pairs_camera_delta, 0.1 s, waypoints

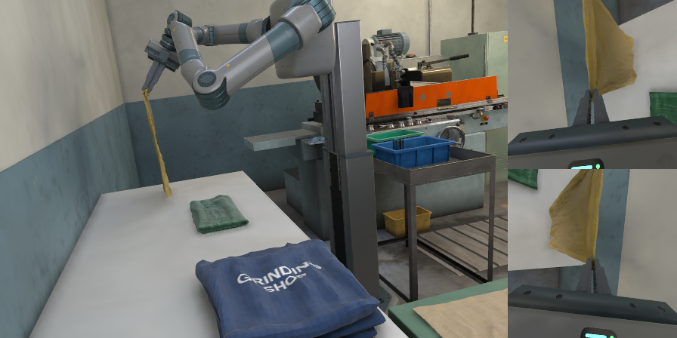R -451 -349 1717, -43 90 -12, -86 -44 -23, 6. L -391 -296 1463, -51 82 26, 84 41 35, 7. Base. Camera 1287, -11 -97 -23

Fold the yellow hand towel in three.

R: position x=-52 y=-38 z=-22 rotation rx=+0.3 ry=+0.0 rz=-2.1 grip=+2 | L: position x=-52 y=-39 z=-22 rotation rx=+0.0 ry=+0.0 rz=+0.2 grip=+1 | base forward=+0 left=+0 turn_left=+0.0
